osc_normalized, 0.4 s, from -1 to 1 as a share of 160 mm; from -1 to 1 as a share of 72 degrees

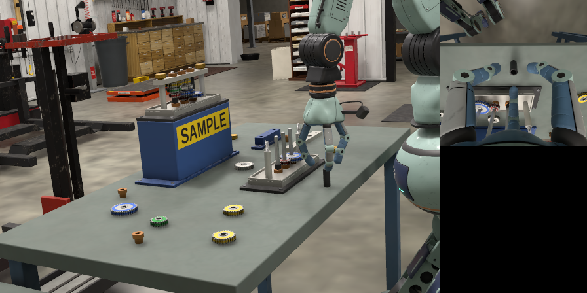R 249 148 61, 0 0 -100, 81 59 0, 52, tips 0 -33 146, 30 17 146, -30 17 146. Base. Camera 314 1521 438, 12 -96 -23, -99 -11 -8

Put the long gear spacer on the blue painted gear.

[0.001, -0.001, -0.077, 0.000, 0.000, 0.000, 0.46, 0.000, 0.038, 0.000, -0.028, -0.014, 0.000, 0.028, -0.014, 0.000, 0.000, 0.000, 0.000]
